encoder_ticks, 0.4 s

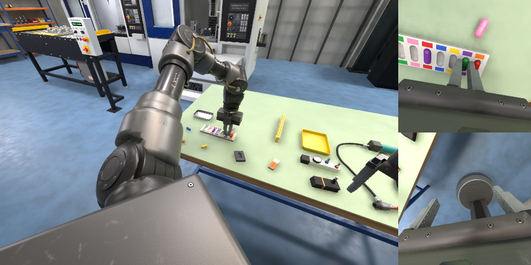R joints 147 -13 -131 94 -27 51 -153, 454 52 236, 0 0 -100, 0 -100 0, 110. L joints -53 125 20 86 -53 23 154, 483 587 24, 0 0 -100, 62 -79 0, 12. Torso joints 621. Camera 87 78 528, 33 71 -62, 90 -43 0
3720,1895,555,3114,1742,2632,303,110,1449,3471,2272,3022,1442,2310,3796,12,621

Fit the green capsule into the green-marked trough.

3720,1894,555,3113,1742,2633,303,110,1504,3454,2245,3020,1411,2325,3759,9,620
